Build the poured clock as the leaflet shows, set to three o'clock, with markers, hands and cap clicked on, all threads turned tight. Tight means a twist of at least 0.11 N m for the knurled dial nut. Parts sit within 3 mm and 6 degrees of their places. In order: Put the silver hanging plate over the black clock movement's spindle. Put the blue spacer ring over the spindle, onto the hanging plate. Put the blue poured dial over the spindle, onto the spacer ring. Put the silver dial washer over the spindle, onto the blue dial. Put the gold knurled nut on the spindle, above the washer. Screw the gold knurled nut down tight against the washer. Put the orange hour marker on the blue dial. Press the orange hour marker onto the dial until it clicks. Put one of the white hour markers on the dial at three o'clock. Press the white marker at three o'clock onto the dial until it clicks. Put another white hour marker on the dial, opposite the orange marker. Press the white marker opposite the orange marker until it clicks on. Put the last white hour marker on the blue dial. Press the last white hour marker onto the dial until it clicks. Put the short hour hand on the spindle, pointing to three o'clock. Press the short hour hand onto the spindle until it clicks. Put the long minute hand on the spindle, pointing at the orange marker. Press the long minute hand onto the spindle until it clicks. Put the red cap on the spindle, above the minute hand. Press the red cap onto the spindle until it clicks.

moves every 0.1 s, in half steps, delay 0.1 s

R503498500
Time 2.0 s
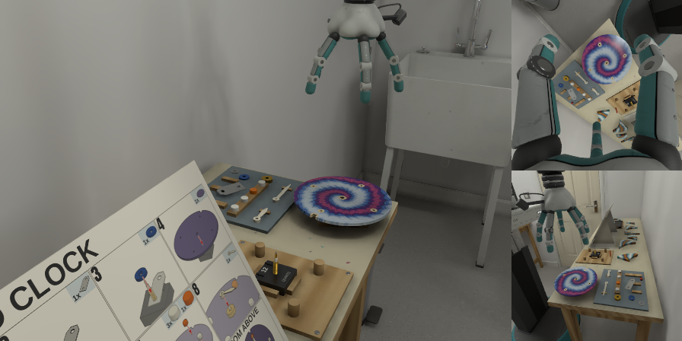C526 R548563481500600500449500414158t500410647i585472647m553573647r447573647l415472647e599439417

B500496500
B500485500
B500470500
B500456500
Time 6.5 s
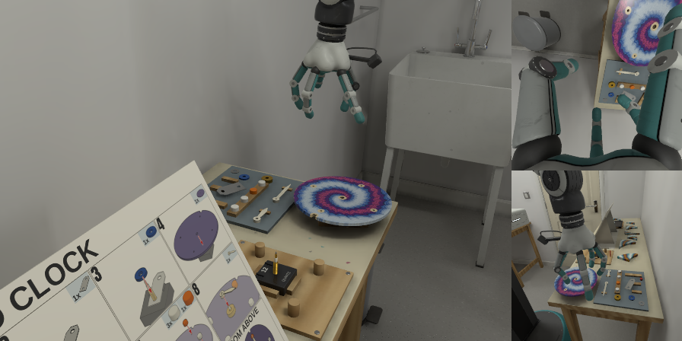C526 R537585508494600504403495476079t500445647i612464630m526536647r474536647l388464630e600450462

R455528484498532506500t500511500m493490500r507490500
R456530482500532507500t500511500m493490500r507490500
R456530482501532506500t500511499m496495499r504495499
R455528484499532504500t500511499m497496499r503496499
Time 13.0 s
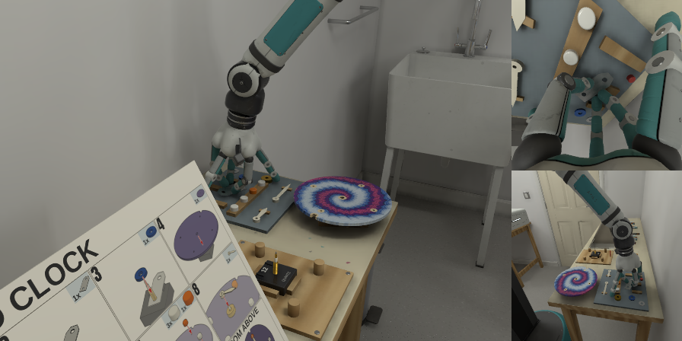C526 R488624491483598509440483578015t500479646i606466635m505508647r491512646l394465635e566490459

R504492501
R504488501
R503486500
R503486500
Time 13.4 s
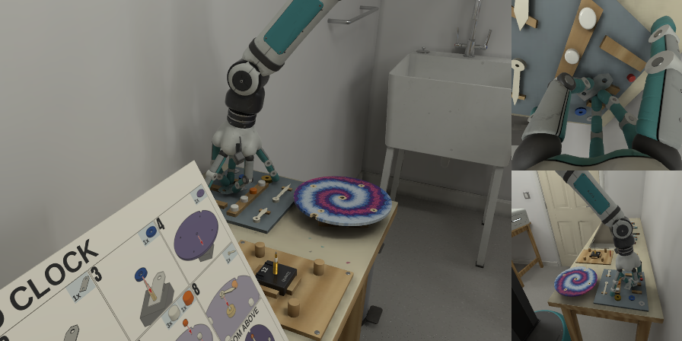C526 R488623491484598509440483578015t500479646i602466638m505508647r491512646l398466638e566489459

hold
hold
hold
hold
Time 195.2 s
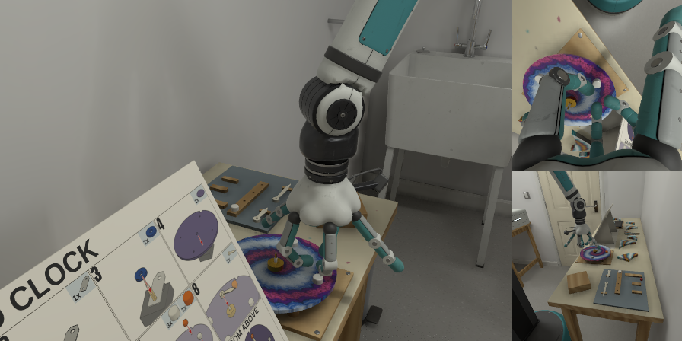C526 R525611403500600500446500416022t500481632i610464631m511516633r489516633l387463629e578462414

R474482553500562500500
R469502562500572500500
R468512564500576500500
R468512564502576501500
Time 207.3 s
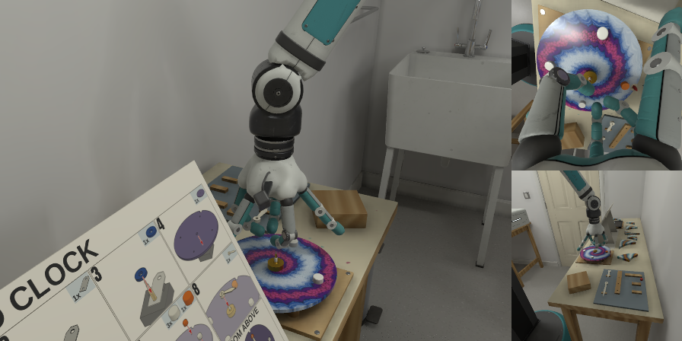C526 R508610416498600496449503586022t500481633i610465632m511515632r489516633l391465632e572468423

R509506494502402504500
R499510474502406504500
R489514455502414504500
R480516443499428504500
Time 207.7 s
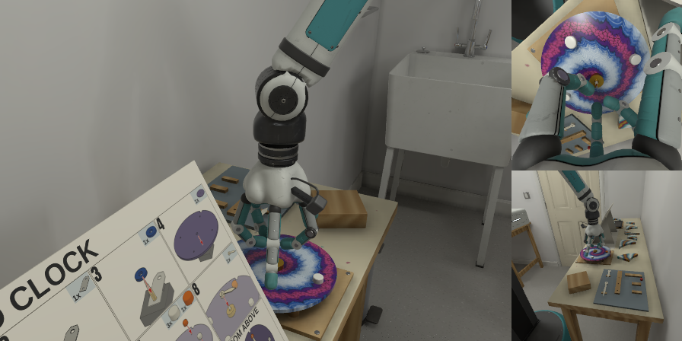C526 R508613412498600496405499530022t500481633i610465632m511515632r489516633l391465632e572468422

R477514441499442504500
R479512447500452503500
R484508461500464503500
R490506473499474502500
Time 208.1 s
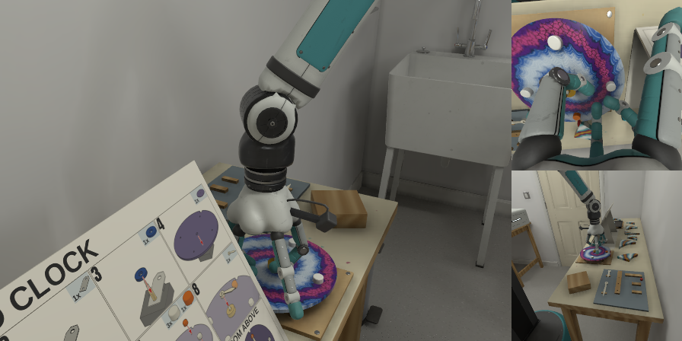C526 R503616400498600496401497488022t500481633i610465632m511515632r489516633l391465633e569474416

R495502484499484502500
R499500494
hold
hold
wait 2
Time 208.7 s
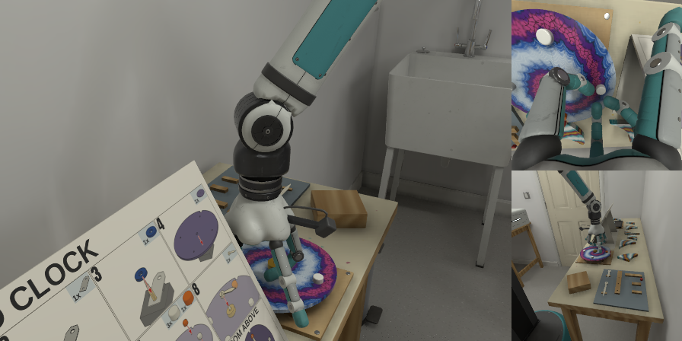C526 R501617397497600495402496479022t500481633i610465632m511515632r489516633l391465633e568476414

hold
Rt500503500m499498501r502497500
R503498500t500505500m498496501r503496500
Rt500505500r503496500
Rt500505500m497495500r503496500
Rt500505500m497495500r503496500
Rt500505500m496495500r503496500
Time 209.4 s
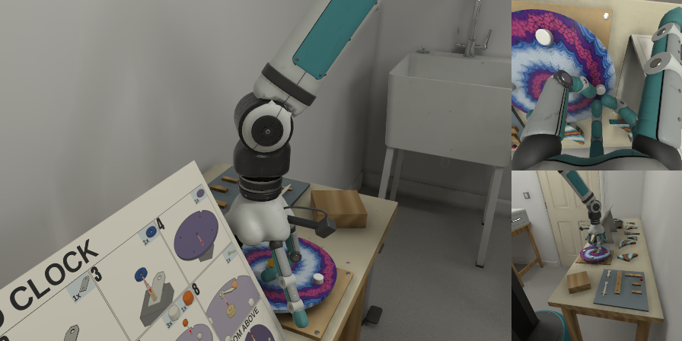C526 R501617397497600495402496479012t500486633i610465632m509512633r492512633l391465633e568476414

Rt500505500m496495499r503495499
Rt500505500m495495500r503495499
Rt500505500m495495501r504495500
Rt500501500m498499499r503498500
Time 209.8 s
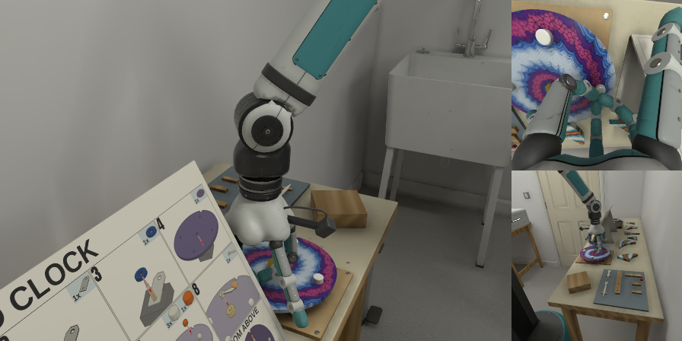C526 R501617397497600495402496479001t500493633i610465632m506506634r493507633l391465633e568476414

Rt500503498i502499498m496497497r504498497l498499498
R503500502t500504497i500499500m495496497r504497496l500499500
R504502501i499500501l501500501
R504504498i498500501r504498497l501500501
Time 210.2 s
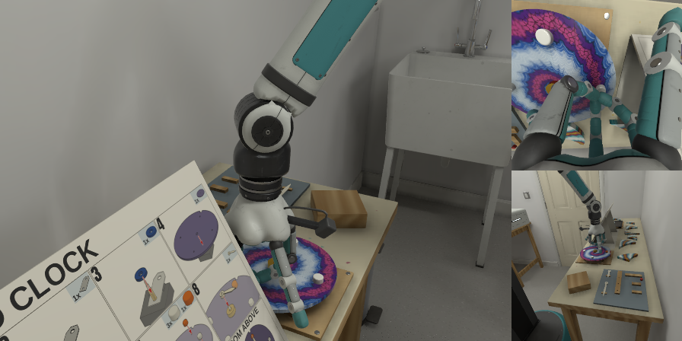C526 R501617397497600495402496479000t500494633i609464633m506505636r493506634l392465633e568476414

R505506496i498501502m496497497
R504506498l502501501
R503508500i497501502r504498497
R504516501t500503497i499500501
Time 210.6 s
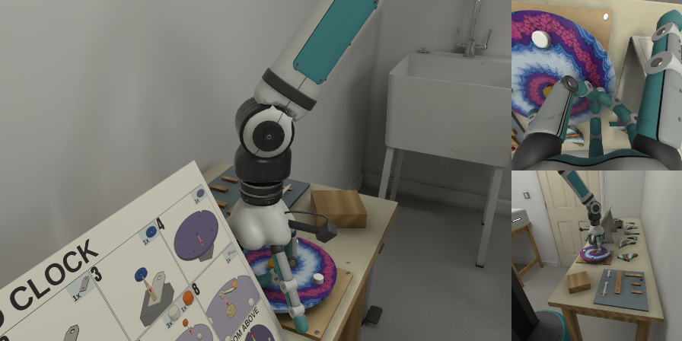C526 R502619397497600495402496479000t500494634i607465634m505504635r493505634l394465635e567477413

R504522501r503498497l504501503
R506528499i499501501m497499499
R507530500501500498500t500502499i500501500l504501503
Rt500502499i500500499r503499499
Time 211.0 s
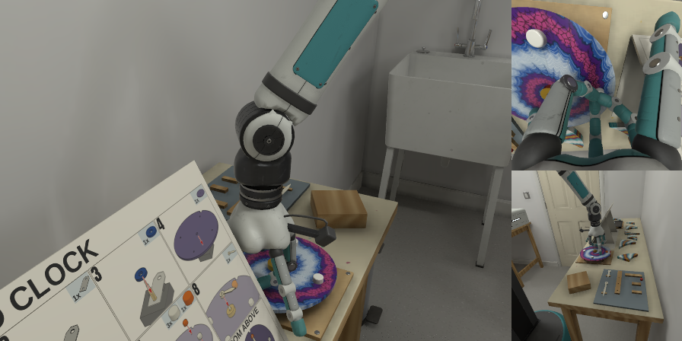C526 R501620396496600495402495479000t500494632i606466636m505503632r493504632l395466636e567479413

R509522502t500506496i500500499m494496498r506496497l503501502
R508514503t500511492i496501503m492492494r508492493l505502504
R508504503t500513490i494502504m490490492r510491491l506502504
R508496503i494502504l506502504
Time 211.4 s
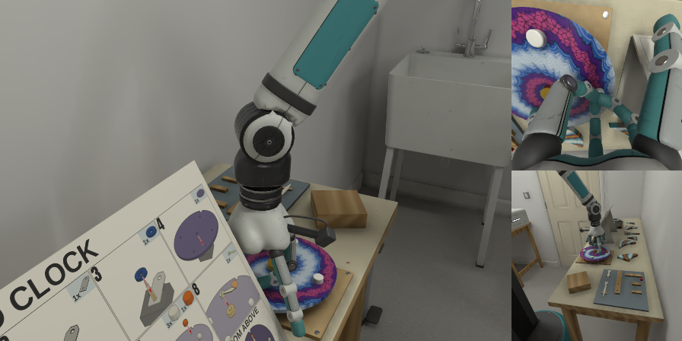C526 R501620396497600496402496479000t500494631i604466636m505503632r493504632l396466637e567479413

R508494503t500513489i493502504l506502504
Rt500514489i493502504m490489490r510491490l507502504
Ri494502504l507502504
Ri494502503l507502504
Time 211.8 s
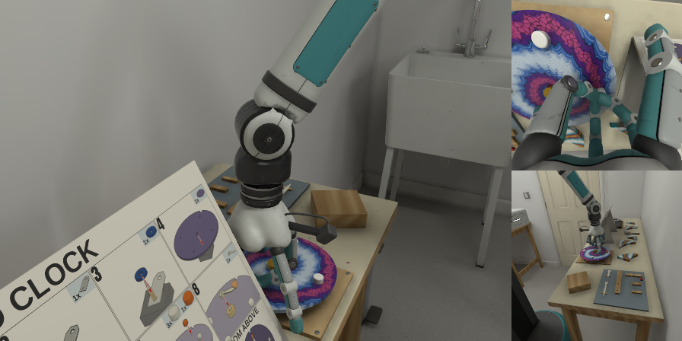C526 R502619397498600496402497479000t500495633i596469642m505504634r493504633l401468640e567478413

Ri495502503l507502504
Rt500510489i498500501m492492490r509493491l504501502
R503498500t500500494i509497495m498500495r503501495l496498497
Rt500488499i518494488m505510498r497509499l491497494
Rt500484501m507514500r494512501
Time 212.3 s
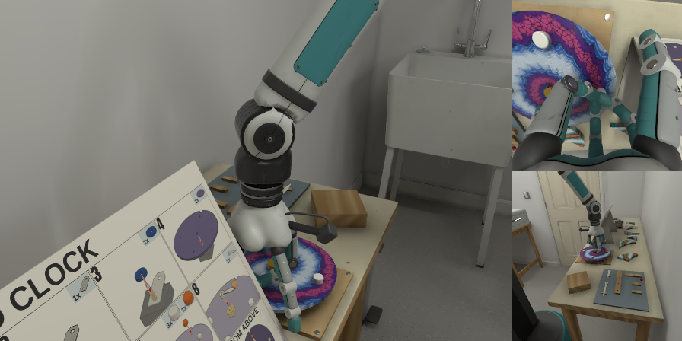C526 R502619397498600496402497479000t500494632i593470643m505504633r493504632l403469641e567478413

Rt500487502i512496491l489497492
Rt500494501i508498494m504507501l491497492
Ri505498496r499503500
Rm501500500r500501500
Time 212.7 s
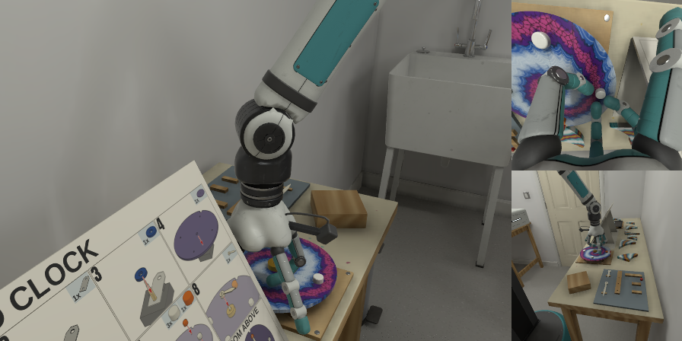C526 R502619397498600496402497479024t500479632i610464631m512517633r488515633l391465632e567478413

R502496501t500501500m500499500
R502492501l499500500
R500490503499500502500
R500488503m499499500
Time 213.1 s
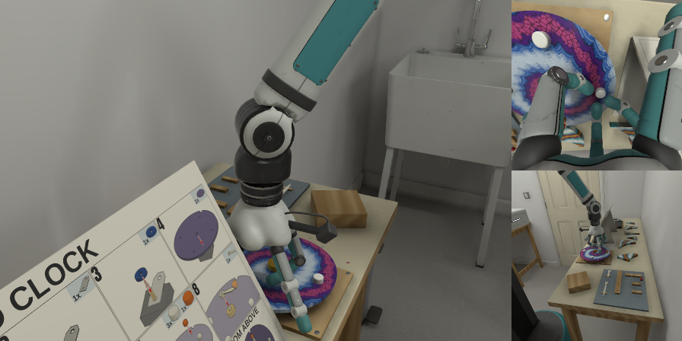C526 R502619397498600495402497479025t500480632i613463629m512517633r488516633l387463629e567477413

R500488503
hold
hold
hold
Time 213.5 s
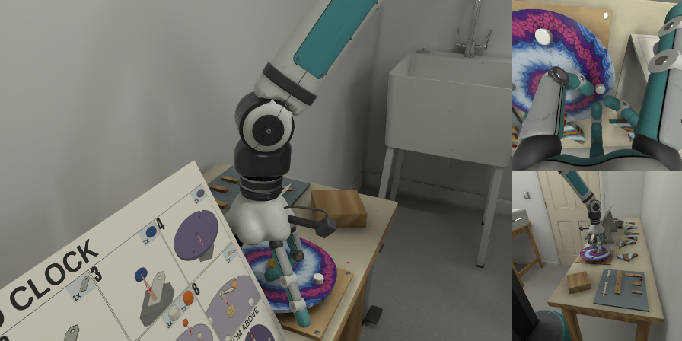C526 R501617397497600495402496479024t500480632i613463629m511516633r488516633l387464629e568476414

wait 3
R507480518
R510462537501496498500
R510462557503478500500
R510474571504456501500
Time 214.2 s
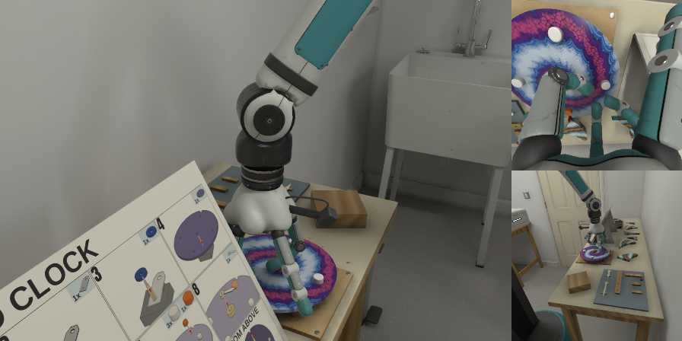C526 R502613401497600495403497478024t500480632i613463629m511516633r488516633l387464629e570473416

R504490580504438501500
R504508580503428500500
R502516578502424501500
R502516578503422502500
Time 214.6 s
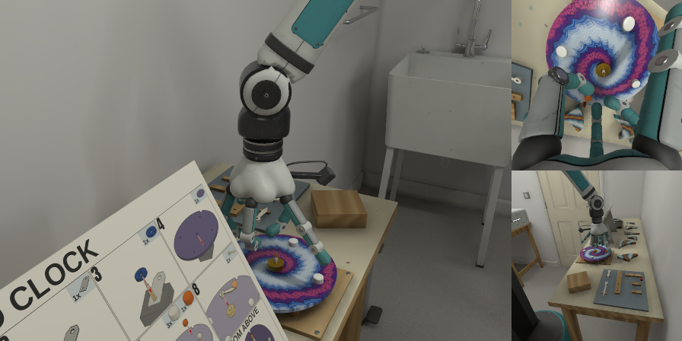C526 R503611417499600497421497439024t500480632i613463629m511516633r488516633l387464629e570471424

R502514578503420502500
R502514578504420501500
R502514578504420501500
R500516577502422501500
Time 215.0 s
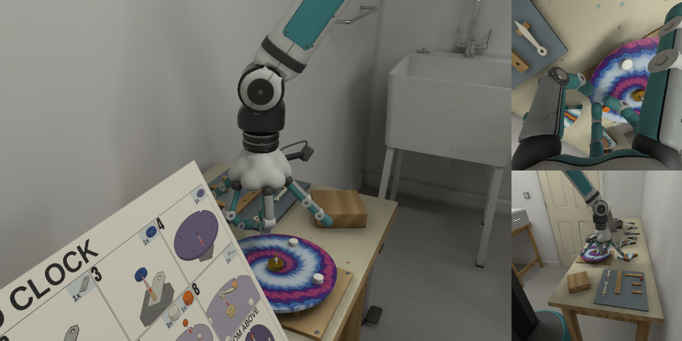C526 R503615435499600498470498405024t500480632i613463629m511516633r488516633l387464629e568473433

R500514574502424501500
R502514571503428500500
R502514561503438500500
R503514550502450501500
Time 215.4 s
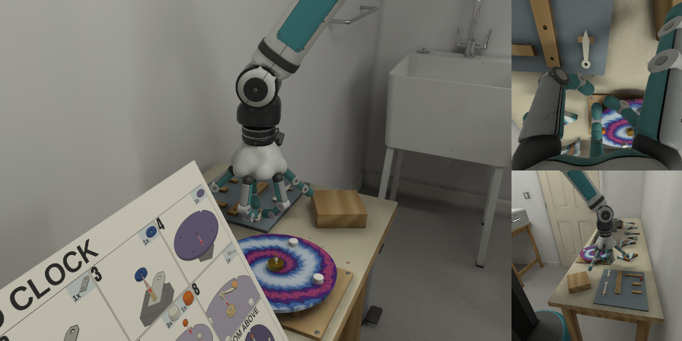C526 R503619451500600499526499404024t500480632i613463629m511516633r488516633l387464629e567477441

R502516534502466501500
R503518520502480501500
R501512508500490500500
hold
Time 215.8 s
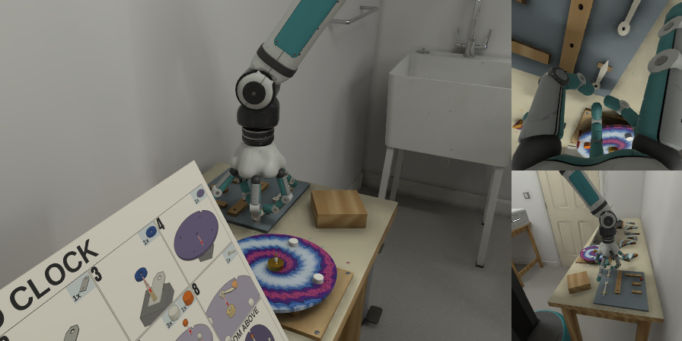C526 R503623459500600500552500415024t500480632i613463629m511516633r488516633l387464629e566481446

R502498501
hold
hold
hold
R503498500
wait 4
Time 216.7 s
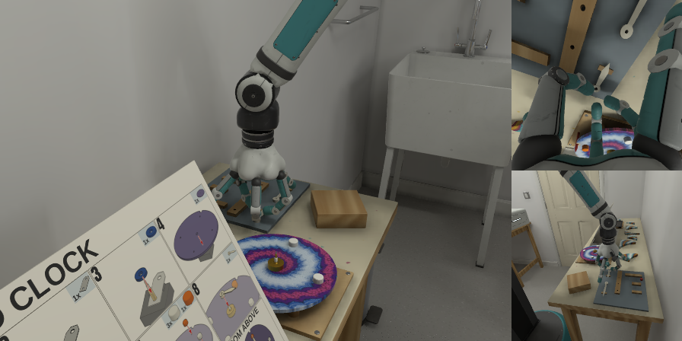C526 R503624459500600500553500415024t500480632i613463629m511516633r488516633l387464629e565481446

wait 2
R502512501
R500524503
R502526501
R503520500
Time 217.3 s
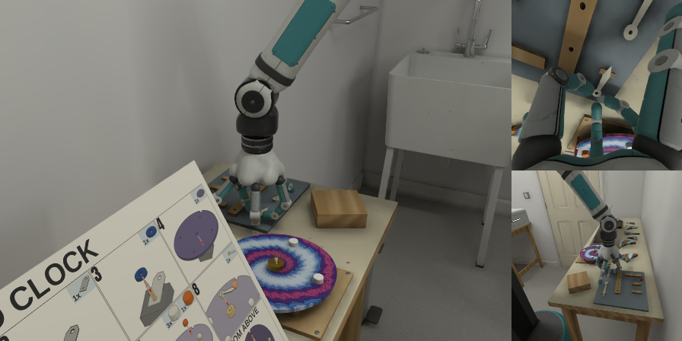C526 R502627460501600500553500415024t500480632i613463629m511516633r488516633l387464629e564484446

R502508501
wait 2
R503500500
Rt500501500m499499500r501499500
Rt500505500m497496500r503496500
